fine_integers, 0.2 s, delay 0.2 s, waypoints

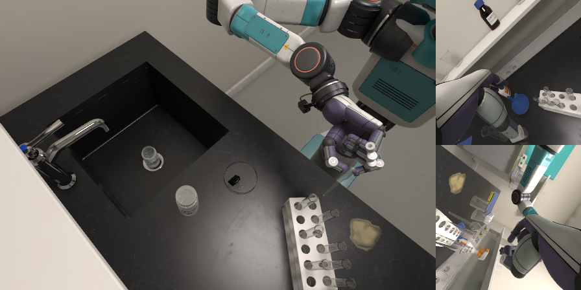R 470 25 463, 87 44 -21, -44 89 7, 0, tips 18 36 104, 19 59 104, 7 33 73, -8 29 66, -17 31 59. L 560 180 502, 0 0 -100, -100 0 0, 93, tips 15 10 122, 21 -103 119, 4 -105 123, -13 -106 119, -28 -102 98. Camera 760 -22 898, -35 -32 -88, -70 71 2
46958,2548,46337,-3603,17615,3887,0,1787,3631,10391,1924,5862,10355,651,3275,7268,-756,2933,6580,-1704,3053,5865,55951,17987,50218,-22216,22208,6,9310,1502,972,12203,2123,-10340,11905,400,-10492,12290,-1253,-10561,11937,-2835,-10151,9842

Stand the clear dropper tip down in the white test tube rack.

48019,2892,46337,-3613,17618,3872,0,1752,3934,10255,1891,5599,10184,648,3270,7292,-801,2861,6486,-1679,3068,6007,55874,18002,50140,-22217,22202,-2,9310,1502,972,12203,2123,-10340,11905,400,-10492,12290,-1253,-10561,11937,-2835,-10151,9842
